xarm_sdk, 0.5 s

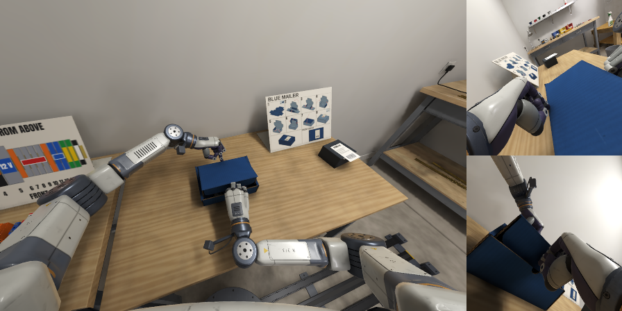R 465 6 95, 85 2 -53, 52 17 84, 0, tips 21 44 81, 18 46 124, 6 43 73, -10 40 66, -22 39 60. L 608 54 116, -10 -43 -90, -34 86 -38, 0, tips 21 -44 80, 17 -47 124, 6 -44 74, -10 -40 66, -22 -39 60. Base. Head 0 45. Camera 131 0 616, 71 0 -71, 0 -100 0
right.set_servo_cartesian([464.9, 5.8, 94.8, 122.5, 7.6, 96.3])
right.set_gripper_position(0)
right.move_thumb(21.3, 44.1, 80.5)
right.move_index(17.6, 45.6, 123.8)
right.move_middle(6.2, 43.4, 73.3)
right.move_ring(-10.1, 40.0, 66.5)
right.move_little(-22.3, 38.6, 60.0)
left.set_servo_cartesian([608.4, 53.5, 116.5, -157.0, -13.6, -164.0])
left.set_gripper_position(0)
left.move_thumb(21.0, -44.0, 80.3)
left.move_index(17.4, -46.7, 124.1)
left.move_middle(6.4, -43.7, 74.3)
left.move_ring(-9.8, -40.0, 66.0)
left.move_little(-22.1, -39.3, 60.1)
base.move(0.0, 0.0, 0.0)
head.move(-0.1, 45.0)

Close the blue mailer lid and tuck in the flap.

right.set_servo_cartesian([467.7, 5.1, 92.7, 125.8, 8.4, 97.0])
right.move_thumb(21.3, 44.2, 80.6)
right.move_index(16.8, 49.3, 125.3)
right.move_middle(6.0, 43.2, 74.3)
right.move_ring(-10.0, 40.0, 66.4)
right.move_little(-21.9, 38.6, 60.5)
left.set_servo_cartesian([519.9, 32.0, 121.1, -159.4, -9.1, -156.9])
left.move_thumb(20.6, -44.3, 79.8)
left.move_index(17.2, -49.3, 125.0)
left.move_middle(6.6, -43.6, 74.3)
left.move_ring(-9.6, -39.7, 66.5)
left.move_little(-22.6, -38.6, 60.6)
